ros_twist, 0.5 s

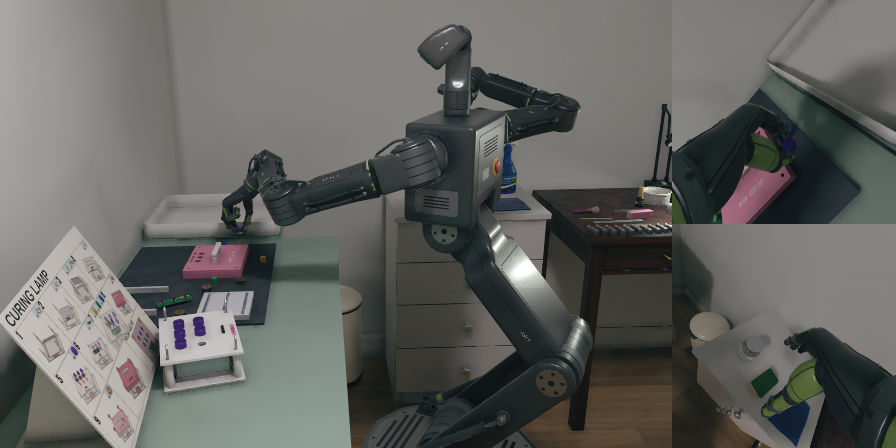R 221 -566 258, 2 -1 -100, 74 -67 2, 96, tips 15 -12 123, 21 106 124, 4 106 125, -13 107 122, -28 104 102. L 631 87 71, 0 0 -100, -97 -23 0, 14, tips 15 -33 125, 24 -63 126, 6 -61 125, -10 -40 59, -21 -40 53. Base. Camera -469 1526 661, 45 -84 -31, -88 -47 -2

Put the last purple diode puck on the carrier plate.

right_twist: {linear: {x: 0.000, y: 0.000, z: 0.000}, angular: {x: 0.00, y: 0.00, z: 0.00}}
right_gripper: {position: 0.096}
right_thumb: {thumb_x: 0.000, thumb_y: 0.000, thumb_z: 0.000}
right_index: {index_x: 0.000, index_y: 0.000, index_z: 0.000}
right_middle: {middle_x: 0.000, middle_y: 0.000, middle_z: 0.000}
right_ring: {ring_x: 0.000, ring_y: 0.000, ring_z: 0.000}
right_little: {little_x: 0.000, little_y: 0.000, little_z: 0.000}
left_twist: {linear: {x: -0.001, y: -0.001, z: 0.105}, angular: {x: 0.00, y: 0.00, z: 0.00}}
left_gripper: {position: 0.000}
left_thumb: {thumb_x: 0.000, thumb_y: 0.000, thumb_z: 0.000}
left_index: {index_x: 0.000, index_y: 0.004, index_z: -0.002}
left_middle: {middle_x: 0.000, middle_y: 0.000, middle_z: 0.000}
left_ring: {ring_x: 0.000, ring_y: -0.003, ring_z: -0.004}
left_little: {little_x: -0.001, little_y: -0.003, little_z: -0.004}
cmd_vel: {linear: {x: 0.000, y: 0.000}, angular: {z: 0.000}}
